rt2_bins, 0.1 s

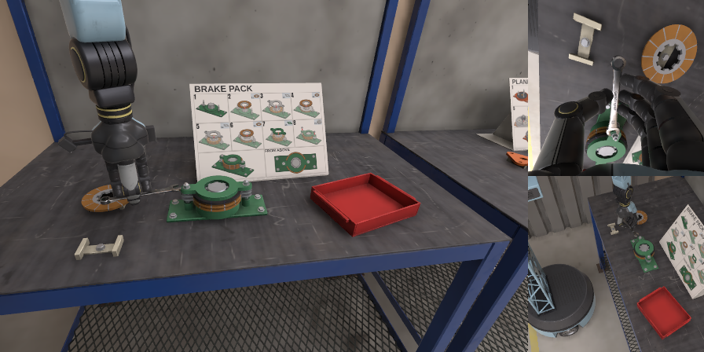R 598 -146 92, 9 2 -100, 98 20 9, 7, tips 0 -17 176, 30 14 178, 0 14 179, -30 13 178. Base. Camera -1 -283 447, 84 -24 -49, -25 -97 4

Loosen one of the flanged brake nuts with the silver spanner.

0 129 126 128 128 128 128 255 128 128 128 128 128 128 128 128 128 128 128 128 128 128 128
